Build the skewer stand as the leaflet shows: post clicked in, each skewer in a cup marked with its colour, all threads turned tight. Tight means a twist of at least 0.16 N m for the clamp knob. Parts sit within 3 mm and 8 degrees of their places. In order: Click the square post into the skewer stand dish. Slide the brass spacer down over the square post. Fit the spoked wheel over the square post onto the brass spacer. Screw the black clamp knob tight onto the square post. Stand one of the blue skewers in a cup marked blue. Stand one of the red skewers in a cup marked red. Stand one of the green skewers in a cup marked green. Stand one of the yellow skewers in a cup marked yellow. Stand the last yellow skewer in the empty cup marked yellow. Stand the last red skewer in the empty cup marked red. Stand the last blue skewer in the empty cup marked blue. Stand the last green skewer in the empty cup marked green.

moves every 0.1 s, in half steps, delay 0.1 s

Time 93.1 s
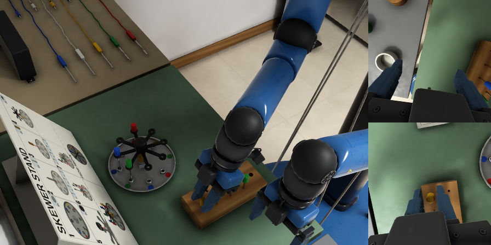C550 R515719372469593479444500583026e570666455 L551709349486599490441500580094e626672393

hold
hold
hold
hold
hold
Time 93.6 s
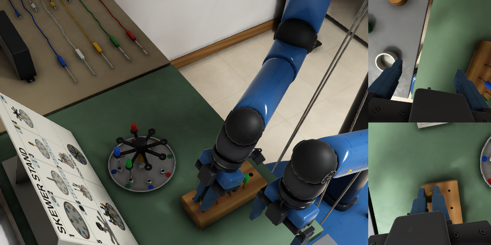C550 R515719372469593479444500583013e570666455 L551709349486599490441500580094e626672393

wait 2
R500482500
R500464500
R500450500
R498446502
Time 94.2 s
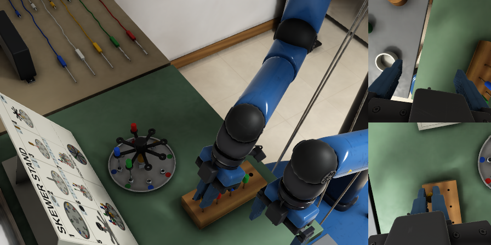C550 R515715372469593479444500583012e570666455 L551709349486599490441500580094e626672393

R491448507
R479452512
R462462520
R448474525
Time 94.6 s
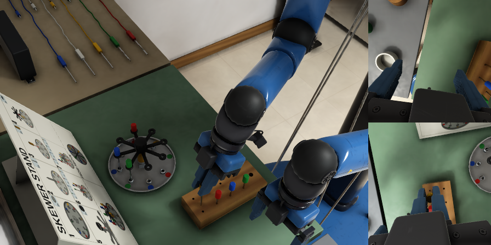C550 R512703374469593479444500583012e568665454 L551709349486599490441500580094e626672393

R448484527500502500500
R452490527
R445490534
R432488543500502500500
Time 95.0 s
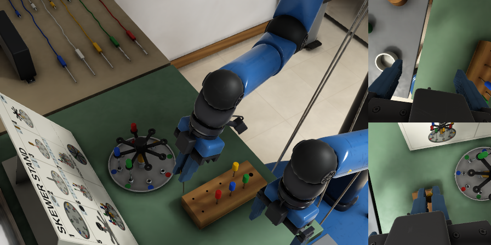C550 R502700379469593479444500583012e564664455 L551709349486599490441500580094e626672393

R423488554
R420488562
R424488570500502502500
R431488575
